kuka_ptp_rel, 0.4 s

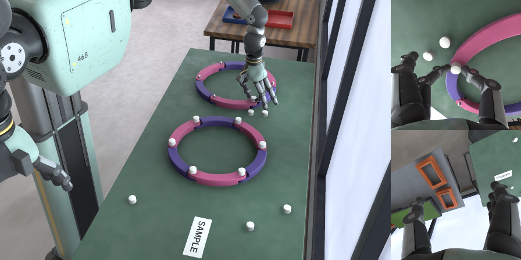R joints 1 136 3 110 -75 44 27, 399 -466 440, 0 0 -100, 0 100 0, 126, tips 0 -75 145, 23 74 147, 0 74 147, -23 74 147. L joints 79 92 -109 105 -57 -9 85, 350 548 46, 8 2 -100, -96 26 -7, 19, tips 0 19 143, 23 -78 145, 0 -18 147, -23 -89 140. Torso joints 814. Base. Camera 849 -692 934, -41 67 -62, 85 52 1

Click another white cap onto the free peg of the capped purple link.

L: PTP_REL {A1 1.38, A2 0.79, A3 2.49, A4 1.35, A5 -4.03, A6 0.23, A7 2.66}
L: GRIP(47.0)
L: SET_thumb({thumb_x 0.0, thumb_y 13.4, thumb_z 1.1})
L: SET_index({index_x 0.0, index_y -17.5, index_z -10.3})
L: SET_middle({middle_x 0.0, middle_y -13.1, middle_z 0.5})
L: SET_ring({ring_x 0.0, ring_y -10.0, ring_z -7.9})
